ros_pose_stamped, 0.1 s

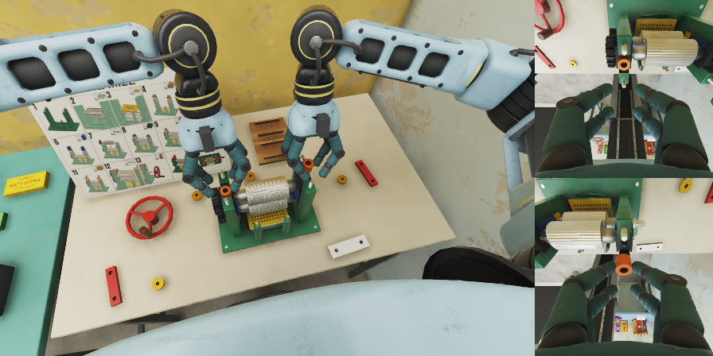R 348 -156 247, -37 1 -93, -2 -100 -1, 18, tips 19 -17 131, 19 18 131, -19 17 131, -19 -17 131. L 347 13 263, -37 0 -93, -1 -100 1, 27, tips 18 22 131, 19 -22 131, -19 -22 131, -19 21 131. Base. Camera 119 -16 650, 48 -12 -87, -23 -97 0
right_pose: {position: {x: 0.3479, y: -0.1564, z: 0.2465}, orientation: {x: -0.982, y: 0.007, z: 0.191, w: 0.004}}
right_gripper: {position: 0.0184}
right_thumb: {thumb_x: 0.0187, thumb_y: -0.0171, thumb_z: 0.1308}
right_index: {index_x: 0.0186, index_y: 0.0175, index_z: 0.1314}
right_middle: {middle_x: -0.0186, middle_y: 0.0169, middle_z: 0.1312}
right_ring: {ring_x: -0.0186, ring_y: -0.0171, ring_z: 0.1311}
left_pose: {position: {x: 0.3473, y: 0.0129, z: 0.2627}, orientation: {x: 0.982, y: -0.003, z: -0.187, w: 0.002}}
left_gripper: {position: 0.0275}
left_thumb: {thumb_x: 0.0184, thumb_y: 0.0216, thumb_z: 0.1308}
left_index: {index_x: 0.0186, index_y: -0.0221, index_z: 0.1312}
left_middle: {middle_x: -0.0186, middle_y: -0.0220, middle_z: 0.1308}
left_ring: {ring_x: -0.0186, ring_y: 0.0215, ring_z: 0.1307}
base: {forward: 0.0000, left: 0.0000, turn_left: 0.000}

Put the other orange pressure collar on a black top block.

right_pose: {position: {x: 0.3481, y: -0.1572, z: 0.2330}, orientation: {x: -0.981, y: 0.006, z: 0.191, w: -0.014}}
right_gripper: {position: 0.0156}
right_thumb: {thumb_x: 0.0187, thumb_y: -0.0162, thumb_z: 0.1311}
right_index: {index_x: 0.0186, index_y: 0.0155, index_z: 0.1310}
right_middle: {middle_x: -0.0186, middle_y: 0.0171, middle_z: 0.1313}
right_ring: {ring_x: -0.0186, ring_y: -0.0174, ring_z: 0.1312}
left_pose: {position: {x: 0.3472, y: 0.0128, z: 0.2627}, orientation: {x: 0.982, y: -0.003, z: -0.187, w: 0.002}}
left_gripper: {position: 0.0277}
left_thumb: {thumb_x: 0.0184, thumb_y: 0.0221, thumb_z: 0.1309}
left_index: {index_x: 0.0186, index_y: -0.0220, index_z: 0.1312}
left_middle: {middle_x: -0.0186, middle_y: -0.0221, middle_z: 0.1308}
left_ring: {ring_x: -0.0186, ring_y: 0.0216, ring_z: 0.1307}
base: {forward: 0.0000, left: 0.0001, turn_left: 0.000}
